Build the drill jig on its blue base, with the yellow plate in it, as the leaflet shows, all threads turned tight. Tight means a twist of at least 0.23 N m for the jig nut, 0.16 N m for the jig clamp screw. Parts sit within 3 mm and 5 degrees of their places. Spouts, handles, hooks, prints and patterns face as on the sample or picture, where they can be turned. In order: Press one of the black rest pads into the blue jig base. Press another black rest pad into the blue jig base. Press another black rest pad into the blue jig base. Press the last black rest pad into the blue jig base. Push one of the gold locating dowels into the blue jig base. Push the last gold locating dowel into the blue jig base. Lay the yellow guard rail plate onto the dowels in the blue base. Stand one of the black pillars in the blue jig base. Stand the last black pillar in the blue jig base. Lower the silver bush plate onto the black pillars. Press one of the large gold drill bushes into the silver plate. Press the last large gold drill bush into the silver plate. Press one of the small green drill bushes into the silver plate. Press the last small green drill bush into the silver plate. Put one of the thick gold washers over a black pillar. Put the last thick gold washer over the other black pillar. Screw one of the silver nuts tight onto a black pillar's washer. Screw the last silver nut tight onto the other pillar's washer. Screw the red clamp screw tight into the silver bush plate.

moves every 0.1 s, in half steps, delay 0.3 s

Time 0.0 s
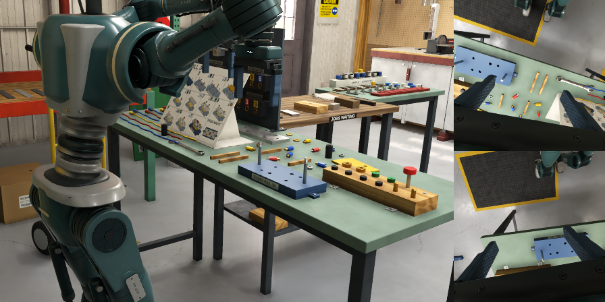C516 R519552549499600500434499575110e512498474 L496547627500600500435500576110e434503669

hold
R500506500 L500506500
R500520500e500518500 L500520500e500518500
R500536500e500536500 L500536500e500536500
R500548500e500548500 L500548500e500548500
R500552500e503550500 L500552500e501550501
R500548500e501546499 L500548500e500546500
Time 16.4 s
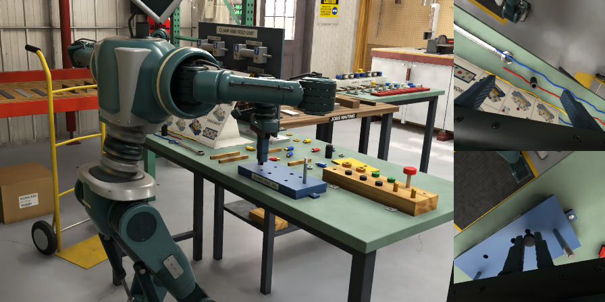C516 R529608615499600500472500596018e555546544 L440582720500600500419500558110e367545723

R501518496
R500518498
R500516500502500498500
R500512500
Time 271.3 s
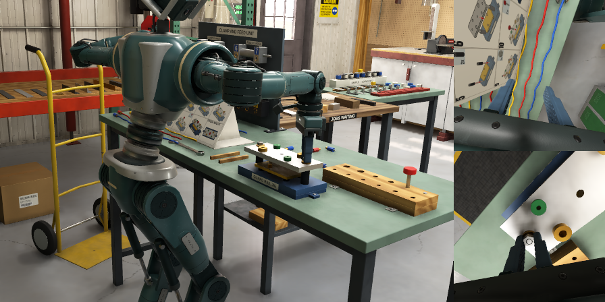C516 R558599588501600500501500600016e511540529 L434581755500600500419500442050e363547746

R500500500502612499500
R500500500502612499500
R500500500501612497500e497500499
R502500499501612497500
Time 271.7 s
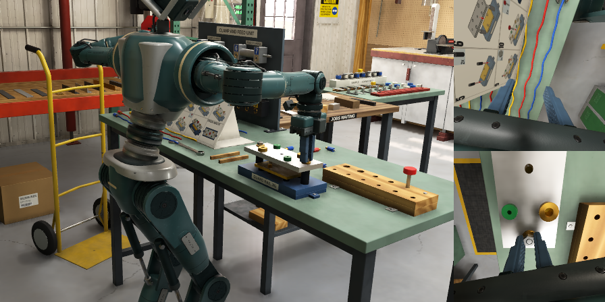C516 R558599588501600500573499568016e511540529 L434581755500600500419500442050e363547746

R503500501503612497500
R503500501503614497500e497504499
R503500501501614497500
R503500501501612497500
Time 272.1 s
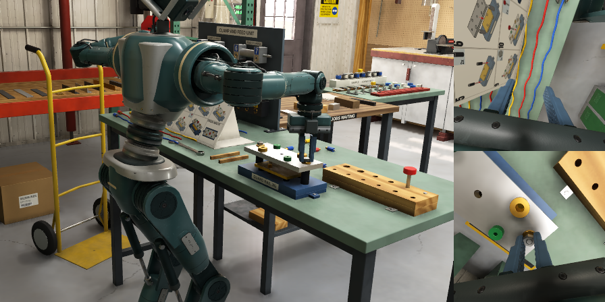C516 R558599588500600500600500495016e511540529 L434581755500600500419500442050e363547746

R503500501501612497500
R502500499501612497500e497504499
R502500499501612497500
R502500499501612497500
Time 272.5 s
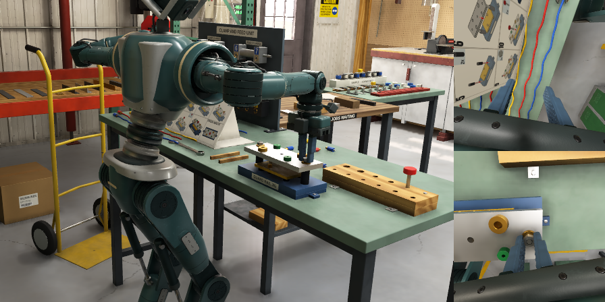C516 R558599588500600500565500424016e511540529 L434581755500600500419500442050e363547745

R502500499501614497500
R502500499501612497500e497502499
R502500499501612497500
R502500499501612497500
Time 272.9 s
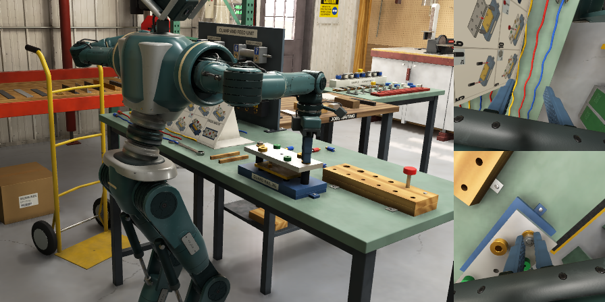C516 R558599588500600500491500400016e511540529 L434581755500600500419500442050e363547746

R502500499501614497500e497500499
R502500499501614497500
R502500499501614497500
R502500499501590497500
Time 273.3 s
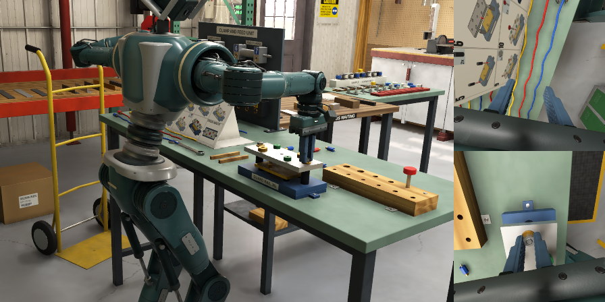C516 R558599588500600501422501437016e511539529 L434581755500600500419500442050e363547746

R502500499499546498500
hold
hold
hold
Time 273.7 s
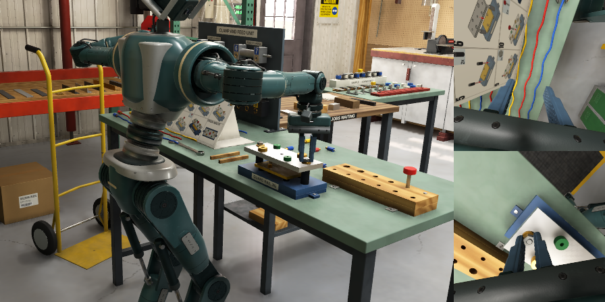C516 R558599588500600501400500507016e511539529 L434581755500600500419500442050e363547746

R502500499499500498510
R502500499499500498508
hold
hold
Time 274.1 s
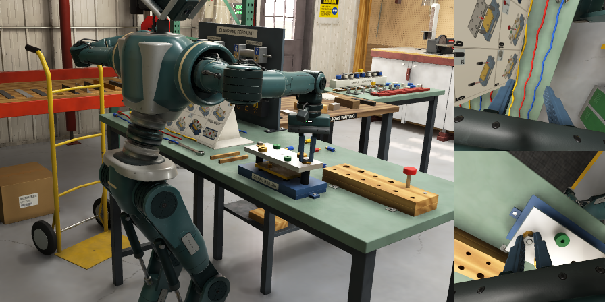C516 R558599588500600501401500513016e511539529 L434581755500600500419500442050e363547746

R498500501500476500500e497508497
R500500500500432500500
R500500500498400501500
R500502500498390501500e500502500
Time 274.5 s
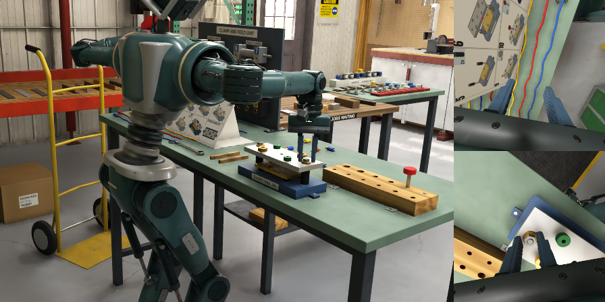C516 R559599588501600500401501512024e511539529 L434581755500600500419500442050e363547746

R498500501498388501500
R499500498498386501500
R500500500498388501500e499502498
R500500500498390501500
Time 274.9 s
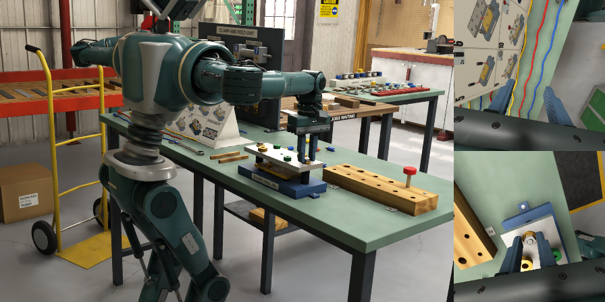C516 R559599588501600501416501446024e511539529 L434581755500600500419500442050e363547745

R500500500498388501500
R500502500498388501500e500498500
R500500500498386501500
R500500500498386501500e499508498
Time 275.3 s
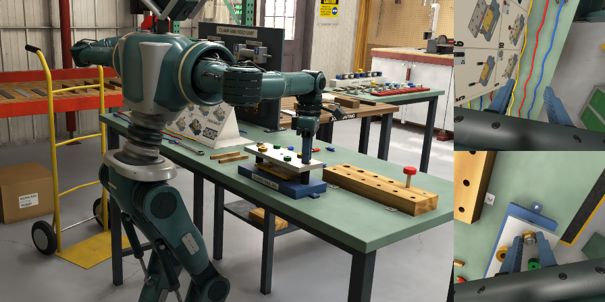C516 R558599588501600500480500402024e511540529 L434581755500600500419500442050e363547746

R500500500498388501500
R500500500498388501500
R500502500498386501500
R500500500498388501500e501502502
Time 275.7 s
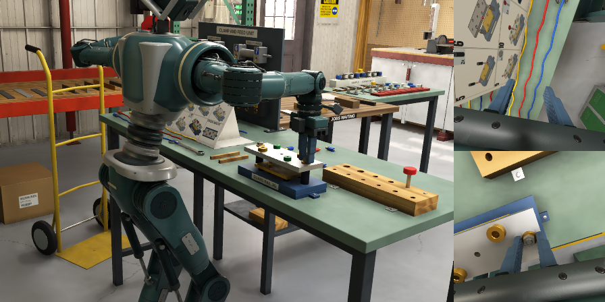C516 R559599588501600500557499418024e511540529 L434580755500600500419500442050e363547746

R500500500499388503500
R500500500499388503500
R502500499498388501500e499502498
R500500500500388500500
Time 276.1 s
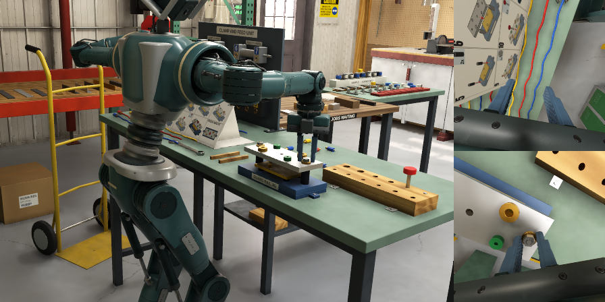C516 R558599588501600500599499485024e511539529 L434581755500600500419500442050e363547746

R500500500498388501500
R500502500498388501500e500500500
R500500500498386501500
R500500500498386501500e500504500
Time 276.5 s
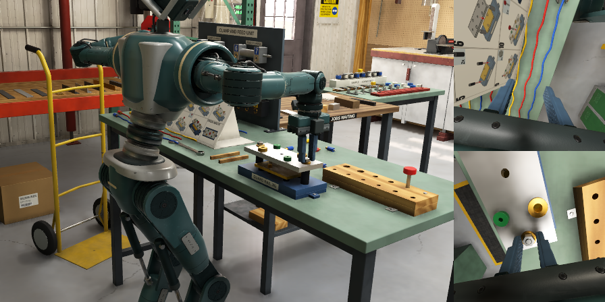C516 R559599588501600501580499560024e511540529 L434581755500600500419500442050e363547746

R500500500498388501500
R500500500498388501500e500502500
R500500500498410501500
R500500500500454500500
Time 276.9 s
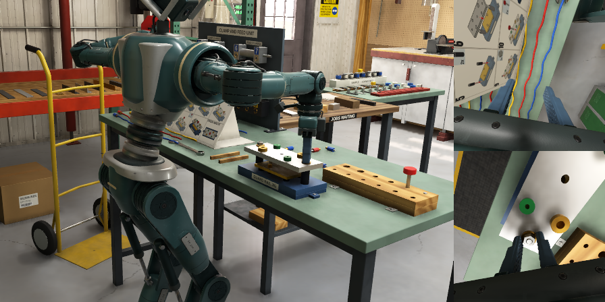C516 R559599588501600500511500599024e511540529 L434581755500600500419500442050e363548746

R500500500500488500500
hold
R500500500500500500476
hold
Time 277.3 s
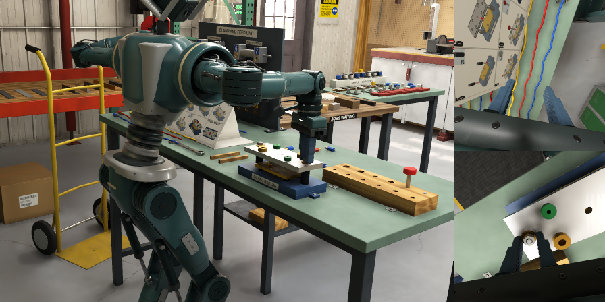C516 R559599588501600500462500592024e511540529 L434581755500600500419500442050e363548746

hold
hold
R500502500500522500500
R500502500500562500500e502504499
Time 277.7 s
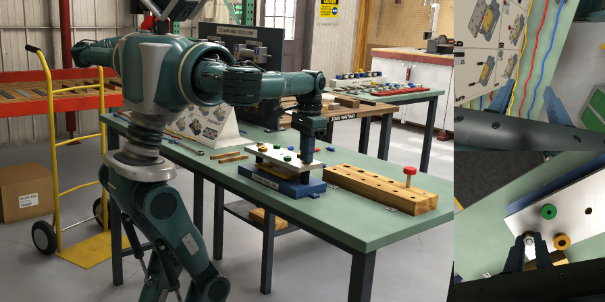C516 R558599588501600500462500592017e511540529 L434581755500600500419500442050e363548746

R500502500502594499500
R500502500502604499500
R500502500502606499500e500504500
R500502500502604499500
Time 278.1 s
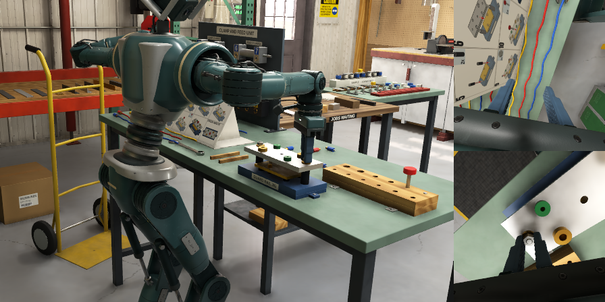C516 R558599588501600500489500599016e511540529 L434580755500600500419500442050e363547746

R500502500504606498500
R500502500504606498500
R500502500502606499500e500504500
R500502500502606499500
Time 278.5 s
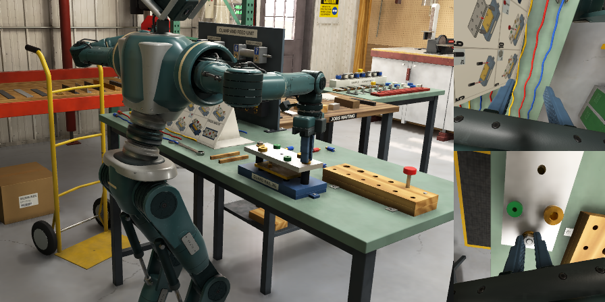C516 R558599588501600500560500580016e511540529 L434581755500600500419500442050e363547746

R501502502501606497500
R503502501501606497500
R503502501501606497500e497502497
R503502501501608497500
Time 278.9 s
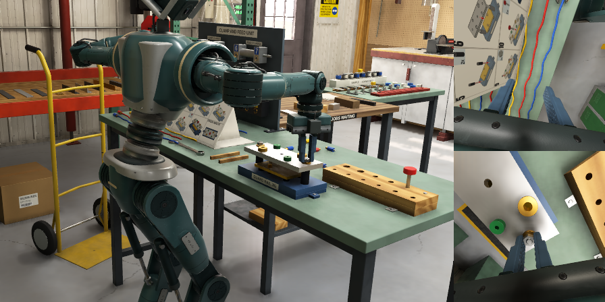C516 R558599588500600500599500517016e511540529 L434581755500600500419500442050e363547745

R503502501501606497500
R503502501501606497500
R503502501501606497500e497504497
R503502501501606497500
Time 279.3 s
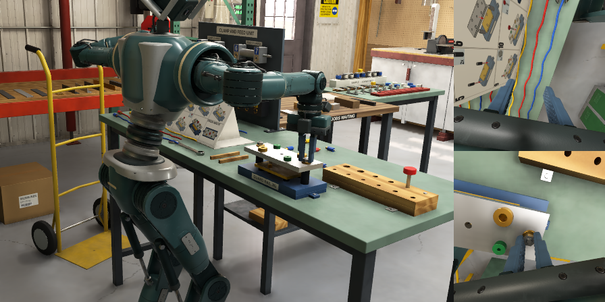C516 R558599588500600500583500445016e511540529 L434581755500600500419500442050e363547746

R503502501501606497500
R503502501501608497500
R502502499501596497500e498502501
R502502499499578498500
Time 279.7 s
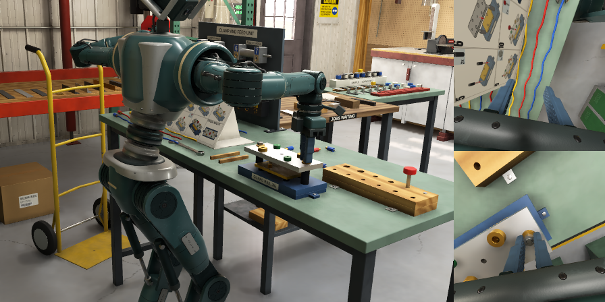C516 R558599588500600501523501403016e511540529 L434581755500600500419500442050e363547746

R502502499499564498500
R502502499499560498500
R502502499499560498500
R502502499499562498500
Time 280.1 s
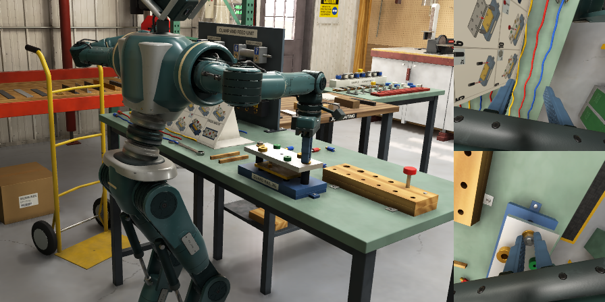C516 R558599588500600501462501408016e511540529 L434581755500600500419500442050e363547746

R504502498499550498500e499506498
R504502498499528498500
hold
hold
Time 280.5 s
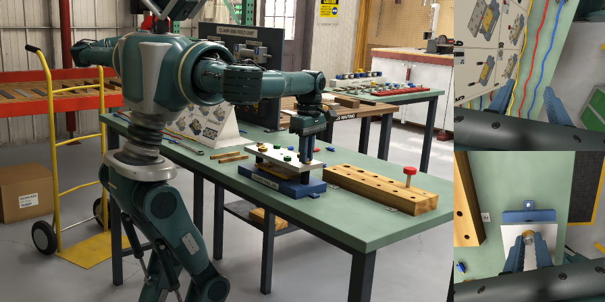C516 R558599588501600500428501430017e511539529 L434581755500600500419500442050e363547746

R504502498500504500510
R504502498500504500509
hold
hold
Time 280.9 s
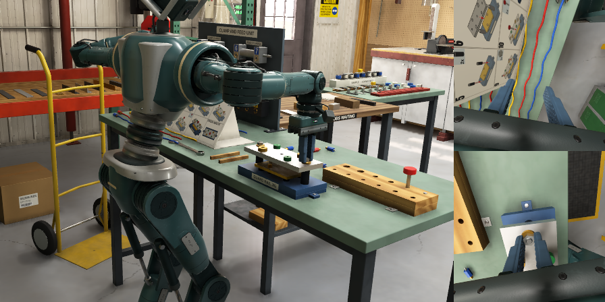C516 R558599588501600500424501435017e511540529 L434581755500600500419500442050e363547746

hold
R500494500
R500488500
R500484500
R500486500499492498500
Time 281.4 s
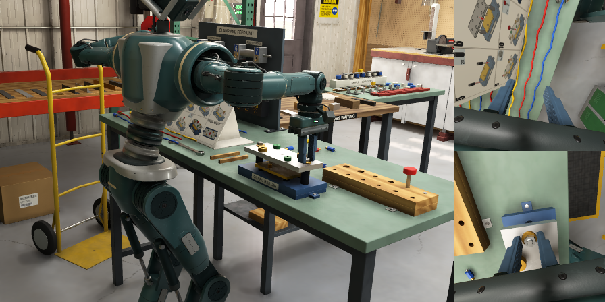C516 R559600588501600500423501436026e511540529 L434581755500600500419500442050e363547746

R500490500500458500500
R500496500500422500500
R500500500498402501500e499506498
R500502500498396501500
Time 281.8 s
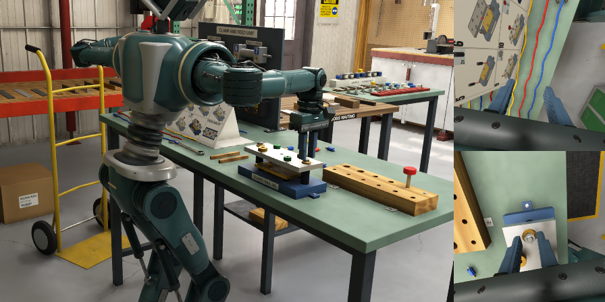C516 R559597588501600500424501435026e511540529 L434581755500600500419500442050e363547746

R501500502498396501500
R500500500498396501500
R498500501498396501500e500506500
R500500500498396501500
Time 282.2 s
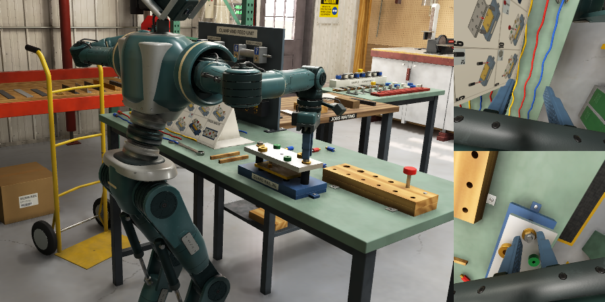C516 R559596588501600500478500402026e511540529 L434581755500600500419500442050e363547746

R500500500500396500500
R500500500499396503500
R500500500498396501500e500502500
R500500500498396501500
